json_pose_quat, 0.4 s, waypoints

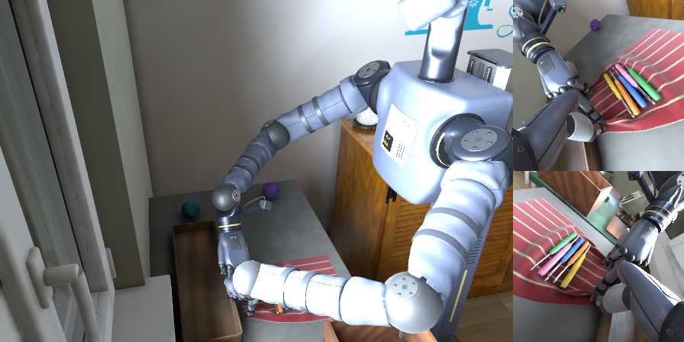R 514 9 16, 0 -1 -100, 2 100 -1, 0, tips 15 38 125, 17 52 126, 6 44 64, -10 41 57, -21 40 52. L 512 108 16, 0 1 -100, 2 100 1, 0, tips 14 -39 125, 16 -52 126, 6 -44 67, -9 -40 59, -21 -39 53. Base. Camera 663 846 842, -19 -84 -50, -97 23 -1
{"right": {"position": [0.514, 0.009, 0.016], "rotation": [0.001, -0.011, -1.000, 0.005], "gripper": 0.000, "thumb": [0.015, 0.038, 0.125], "index": [0.017, 0.052, 0.126], "middle": [0.006, 0.044, 0.064], "ring": [-0.010, 0.041, 0.057], "little": [-0.021, 0.040, 0.052]}, "left": {"position": [0.512, 0.108, 0.016], "rotation": [0.000, 0.012, 1.000, 0.005], "gripper": 0.000, "thumb": [0.014, -0.039, 0.125], "index": [0.016, -0.052, 0.126], "middle": [0.006, -0.044, 0.067], "ring": [-0.009, -0.040, 0.059], "little": [-0.021, -0.039, 0.053]}, "base": [0.000, 0.000, 0.000]}

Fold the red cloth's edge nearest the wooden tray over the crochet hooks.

{"right": {"position": [0.508, 0.004, 0.039], "thumb": [0.017, 0.059, 0.117], "index": [0.021, 0.031, 0.117], "middle": [0.006, 0.045, 0.063], "ring": [-0.010, 0.043, 0.056], "little": [-0.021, 0.041, 0.051]}, "left": {"position": [0.507, 0.113, 0.040], "thumb": [0.018, -0.060, 0.116], "index": [0.020, -0.031, 0.117], "middle": [0.006, -0.045, 0.063], "ring": [-0.010, -0.041, 0.057], "little": [-0.021, -0.040, 0.052]}}
